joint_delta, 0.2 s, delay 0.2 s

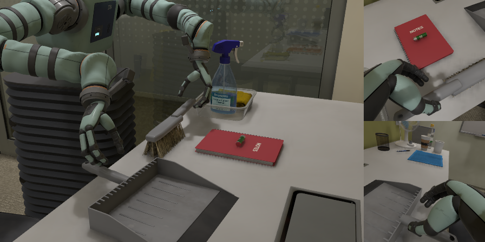R joints -22 79 19 115 57 -95 173, 392 -619 93, 54 -16 -83, -30 -95 -1, 41, tips 13 12 104, 18 66 105, 3 66 105. L joints 97 0 -70 53 103 -78 96, 479 -243 98, -54 -34 -77, -84 17 51, 42, tips 13 -12 105, 18 -67 105, 4 -67 105. Torso joints 168. Camera 668 -1238 418, -19 91 -36, 98 21 0

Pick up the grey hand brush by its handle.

R522476480494481497489501t500500500i500500500m500500501 L494496495493495508494500t500500499i500500500m500500500 T501
